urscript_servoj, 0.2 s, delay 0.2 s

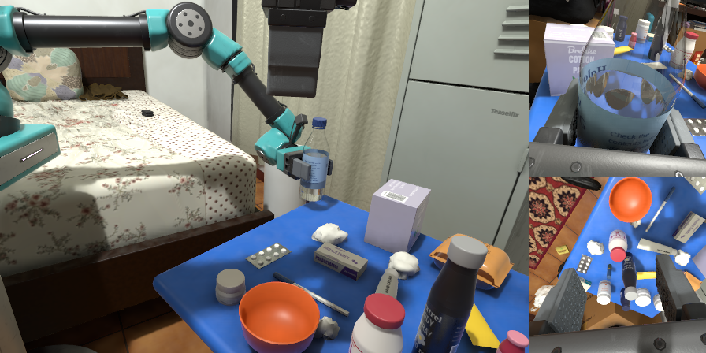R joints -6 33 96 -24 56 27, 643 -273 1001, 0 0 -100, 11 99 0, 68. L joints 13 75 62 90 66 36, 787 125 760, 49 -87 0, -87 -49 0, 59. Camera 596 -570 1025, 9 92 -38, 100 -8 4
servoj([-0.1074, 0.5745, 1.6802, -0.4258, 0.9704, 0.4759]) # right
rq_move(70) # right
servoj([0.2331, 1.3059, 1.0804, 1.5739, 1.1471, 0.6233]) # left
rq_move(95) # left

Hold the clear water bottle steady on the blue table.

servoj([-0.2098, 0.6641, 1.6465, -0.4249, 0.9531, 0.9686]) # right
rq_move(129) # right
servoj([0.1925, 1.3012, 1.1355, 1.5230, 1.1855, 0.6108]) # left
rq_move(100) # left
